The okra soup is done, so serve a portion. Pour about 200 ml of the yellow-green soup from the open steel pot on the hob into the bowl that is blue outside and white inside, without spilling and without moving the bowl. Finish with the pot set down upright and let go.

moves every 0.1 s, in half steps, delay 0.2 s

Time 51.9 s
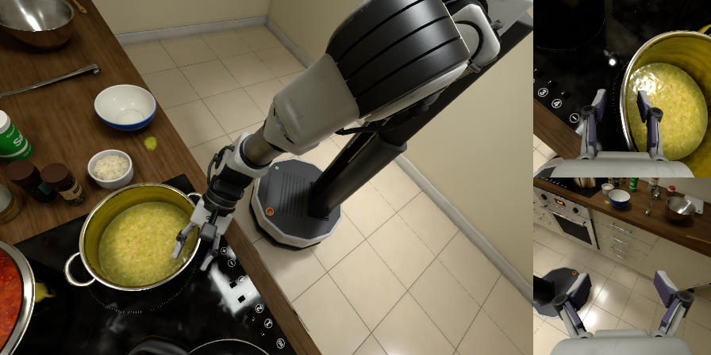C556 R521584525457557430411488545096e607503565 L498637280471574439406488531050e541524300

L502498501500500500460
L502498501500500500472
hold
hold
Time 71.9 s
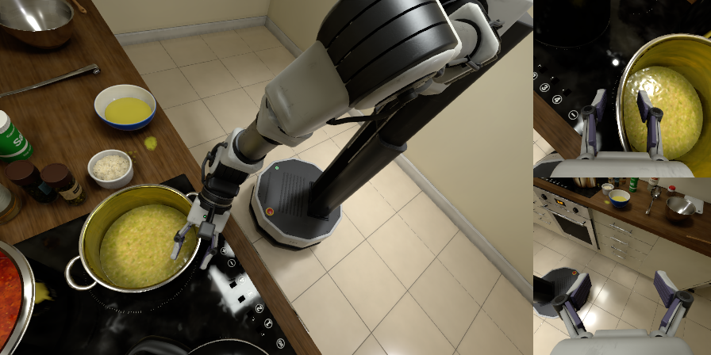C556 R521584525457557430411488545096e607503565 L498637280475574437404488524050e538524303

L518432522500500500540
L523420535500500500540
L524420547500498500540
L524426556500498500540
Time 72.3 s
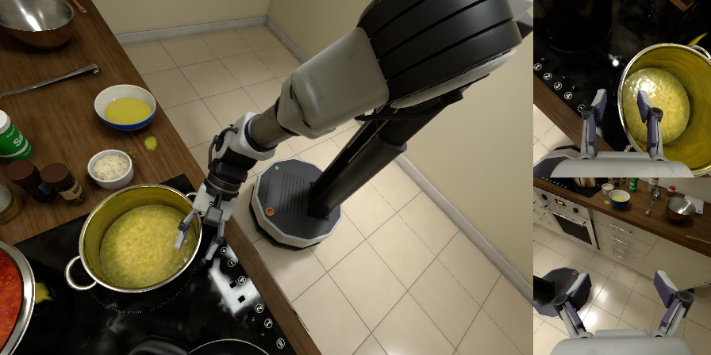C556 R521584525457557430411488545096e607503565 L501624285475574438404488524050e547515297

L522436557500500500540
L517450548498500499540
L512464535498500499540
L509480518500498500524
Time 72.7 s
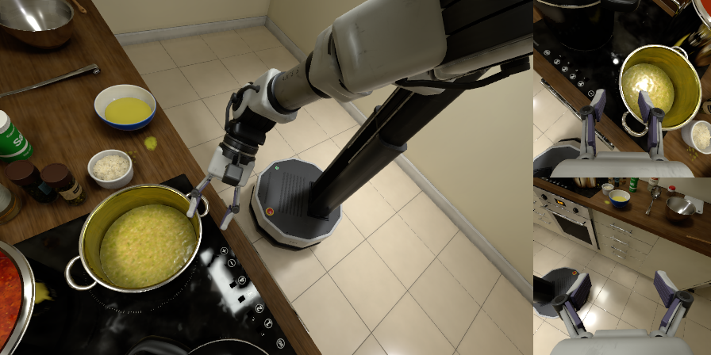C556 R521584525457557430411488545096e607503565 L505612295475574438404488524061e550507298

hold
L503500499500500500500
hold
hold
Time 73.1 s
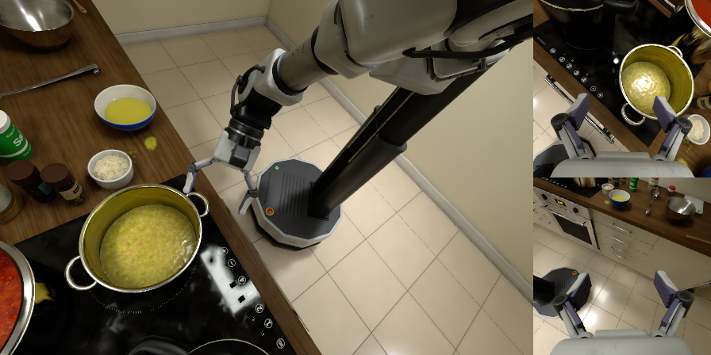C556 R521584525457557430411488545096e607503565 L506608298475574437404488524096e550502301

L503498499
hold
hold
hold
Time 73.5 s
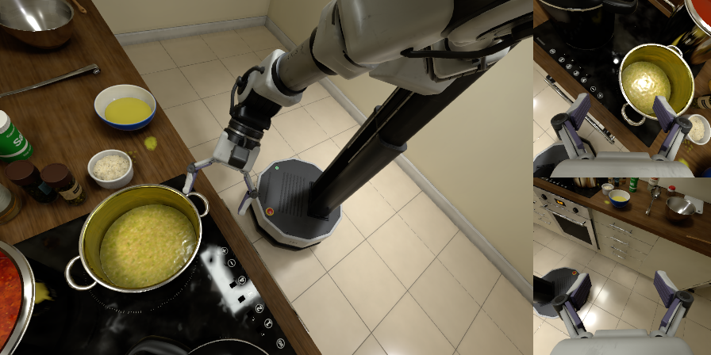C556 R521584525457557430411488545096e607503565 L506608298475574437404488524096e550502301

hold
hold
L502498501
hold
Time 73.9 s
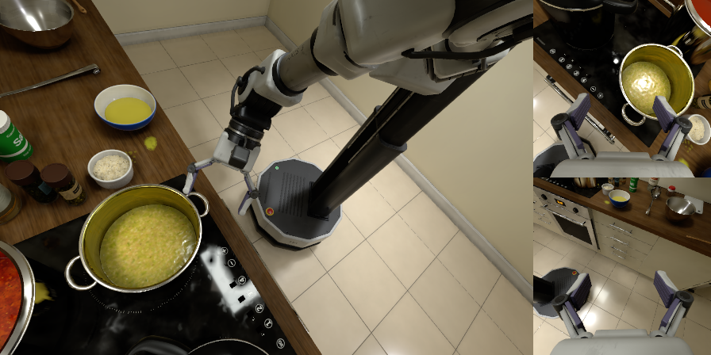C556 R521584525457557430411488545096e607503565 L506608298475574437404488524096e550502301

hold
hold
hold
hold
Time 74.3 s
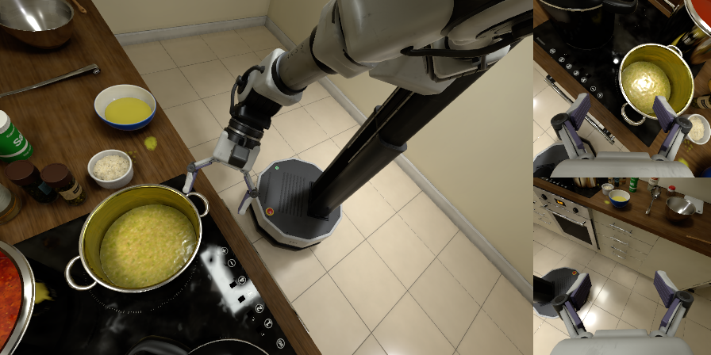C556 R521584525457557430411488545096e607503565 L506608298475574437404488524096e550502302

hold
hold
hold
hold
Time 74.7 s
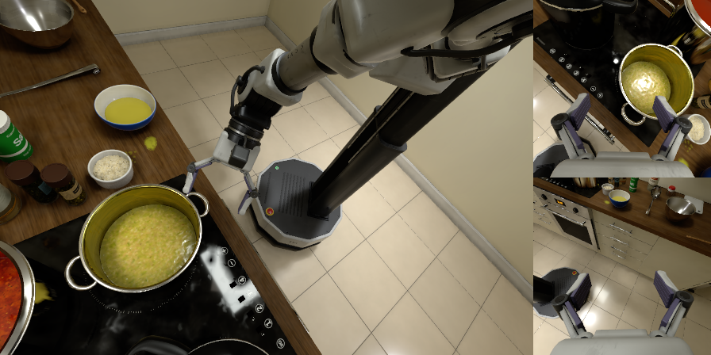C556 R521584525457557430411488545096e607503565 L506608298475574437404488524096e550502302

hold
hold
hold
hold
